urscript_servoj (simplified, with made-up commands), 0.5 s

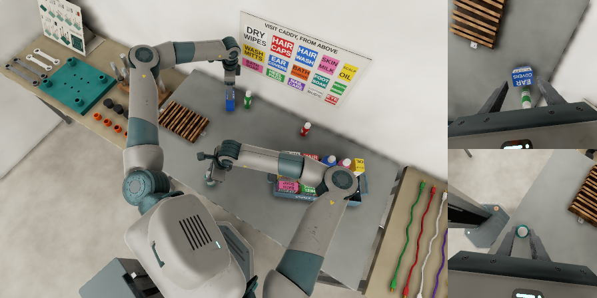R joints 88 -8 -92 114 -90 69 -7, 286 227 923, -22 27 -94, 78 63 0, 36. L joints 111 55 -123 83 -76 76 -22, 649 478 933, 0 0 -100, 71 70 0, 80. Torso joints 673. Base. Camera 116 -85 1890, 27 33 -90, 73 -68 -3
right: servoj([1.5344, -0.1411, -1.6010, 1.9908, -1.5717, 1.2118, -0.1219])
right: rq_move(184)
left: servoj([1.9354, 0.9563, -2.1466, 1.4448, -1.3281, 1.3279, -0.3910])
left: rq_move(96)
set_torso([0.673])
set_base([0.000, 0.000, 0.0000])

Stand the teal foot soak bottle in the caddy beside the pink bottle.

right: servoj([1.5315, -0.1425, -1.6067, 1.9912, -1.5777, 1.2105, -0.1161])
right: rq_move(195)
set_base([0.000, 0.000, 0.0003])
